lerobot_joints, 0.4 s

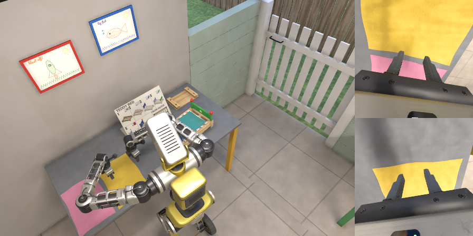R joints 95 -7 -103 72 98 -79 161, 422 106 132, 1 0 -100, -99 -13 -1, 46. L joints 88 67 -94 110 86 -84 -45, 413 305 132, 3 0 -100, -100 -2 -3, 46. Torso joints 400. Base. Camera -584 335 1606, 57 -34 -75, -59 -81 -7
{"right_j1.pos": 95.0, "right_j2.pos": -7.2, "right_j3.pos": -103.0, "right_j4.pos": 72.4, "right_j5.pos": 98.2, "right_j6.pos": -78.7, "right_j7.pos": 160.8, "right_grip.pos": 42, "left_j1.pos": 88.1, "left_j2.pos": 66.8, "left_j3.pos": -94.0, "left_j4.pos": 110.0, "left_j5.pos": 86.4, "left_j6.pos": -83.7, "left_j7.pos": -45.4, "left_grip.pos": 42, "t1.pos": 399.9, "forward.pos": 0.0, "left.pos": 0.0, "turn_left.pos": 0.0}

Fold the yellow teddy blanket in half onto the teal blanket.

{"right_j1.pos": 87.7, "right_j2.pos": -16.0, "right_j3.pos": -107.5, "right_j4.pos": 58.4, "right_j5.pos": 96.9, "right_j6.pos": -74.5, "right_j7.pos": 157.1, "right_grip.pos": 42, "left_j1.pos": 81.5, "left_j2.pos": 67.0, "left_j3.pos": -96.8, "left_j4.pos": 102.2, "left_j5.pos": 83.6, "left_j6.pos": -76.5, "left_j7.pos": -52.5, "left_grip.pos": 42, "t1.pos": 399.4, "forward.pos": 0.1, "left.pos": 0.0, "turn_left.pos": 0.0}
